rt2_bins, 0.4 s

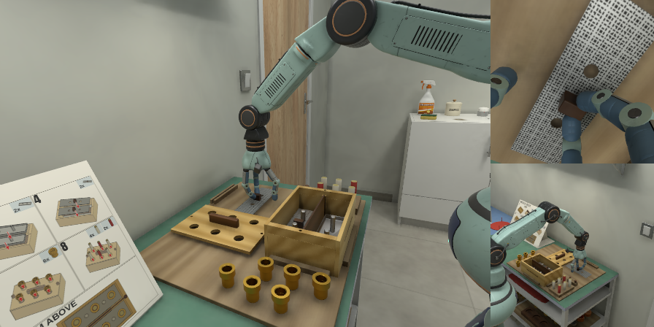R 601 111 40, 0 1 -100, 96 28 0, 44, tips 0 -62 147, 12 6 148, -12 6 148. Base. Camera 42 701 399, 68 -66 -30, -71 -71 -5

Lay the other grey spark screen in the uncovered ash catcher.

0 112 131 172 128 128 128 204 128 128 128 128 128 128 128 128 128 128 128 128
